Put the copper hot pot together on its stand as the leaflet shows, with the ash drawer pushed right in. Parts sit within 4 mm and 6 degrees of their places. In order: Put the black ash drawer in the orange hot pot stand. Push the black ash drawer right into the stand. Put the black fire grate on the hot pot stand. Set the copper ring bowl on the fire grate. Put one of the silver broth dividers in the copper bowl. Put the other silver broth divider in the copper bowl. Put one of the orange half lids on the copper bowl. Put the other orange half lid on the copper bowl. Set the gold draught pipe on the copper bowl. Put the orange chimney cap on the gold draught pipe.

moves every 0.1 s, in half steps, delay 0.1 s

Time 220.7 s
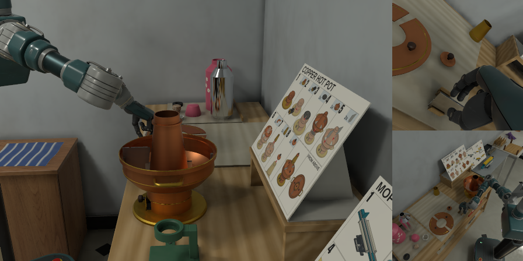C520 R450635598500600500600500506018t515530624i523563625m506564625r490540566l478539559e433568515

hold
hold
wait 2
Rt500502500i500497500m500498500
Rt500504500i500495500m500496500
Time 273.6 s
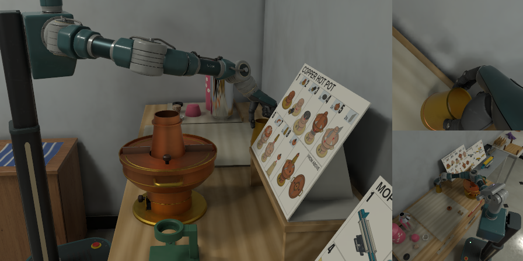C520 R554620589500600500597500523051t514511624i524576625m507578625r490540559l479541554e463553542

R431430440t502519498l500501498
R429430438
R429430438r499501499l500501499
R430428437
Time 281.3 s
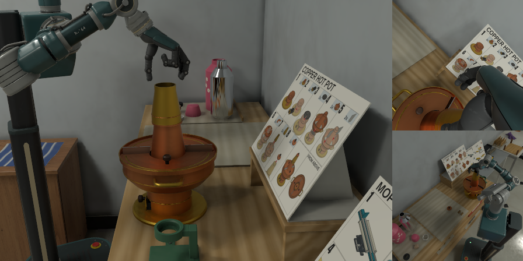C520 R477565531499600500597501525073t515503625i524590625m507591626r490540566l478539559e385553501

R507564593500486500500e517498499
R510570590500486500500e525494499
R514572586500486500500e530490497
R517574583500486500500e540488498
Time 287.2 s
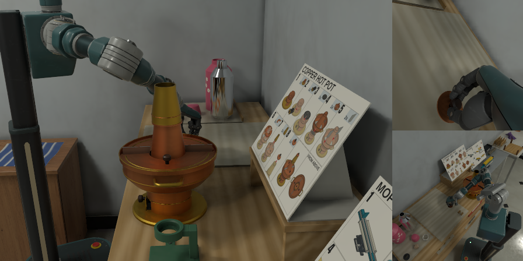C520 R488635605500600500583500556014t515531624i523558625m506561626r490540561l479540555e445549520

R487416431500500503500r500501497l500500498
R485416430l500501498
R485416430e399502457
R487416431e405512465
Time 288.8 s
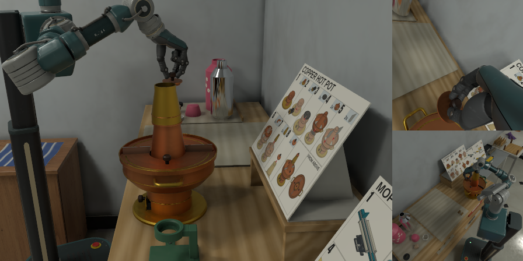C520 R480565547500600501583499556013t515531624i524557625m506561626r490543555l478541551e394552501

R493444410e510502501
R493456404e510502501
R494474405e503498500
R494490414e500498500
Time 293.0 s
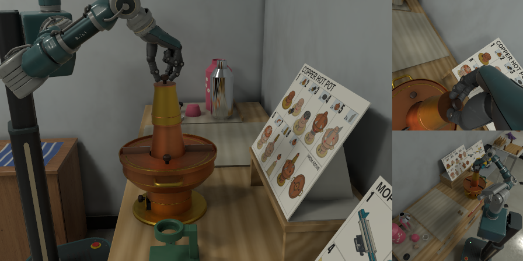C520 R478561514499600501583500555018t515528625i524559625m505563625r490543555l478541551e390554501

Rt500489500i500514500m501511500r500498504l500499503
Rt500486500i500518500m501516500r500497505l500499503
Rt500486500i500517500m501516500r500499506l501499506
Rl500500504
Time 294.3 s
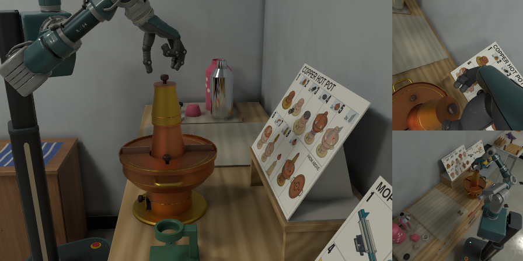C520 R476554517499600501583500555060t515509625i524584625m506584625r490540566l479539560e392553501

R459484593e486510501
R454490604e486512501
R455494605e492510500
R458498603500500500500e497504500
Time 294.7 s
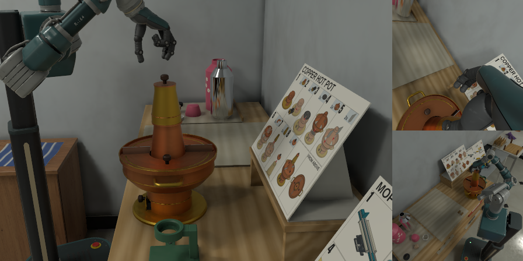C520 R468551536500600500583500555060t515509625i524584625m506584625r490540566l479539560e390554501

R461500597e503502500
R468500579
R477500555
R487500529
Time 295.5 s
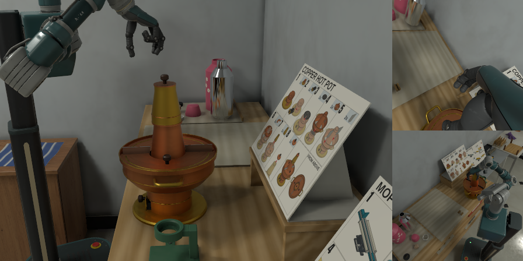C520 R460551556500600500583500555060t515509625i524584625m506584625r490540566l479539560e391553501

hold
hold
hold
hold
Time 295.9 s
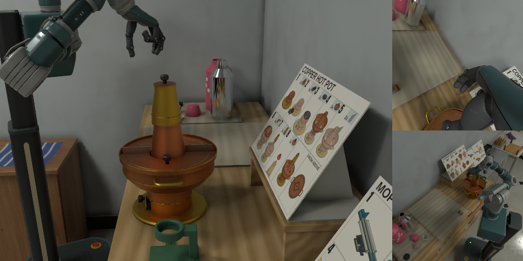C520 R460551556500600501583500555060t515509625i524584625m506584625r490540566l479539560e391553501

hold
hold
hold
hold
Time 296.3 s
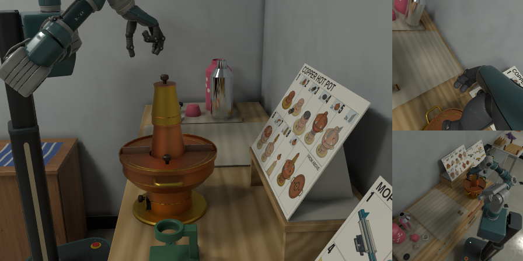C520 R460551556500600501583500555060t515509625i524584625m506584625r490540566l479539560e391553501

done
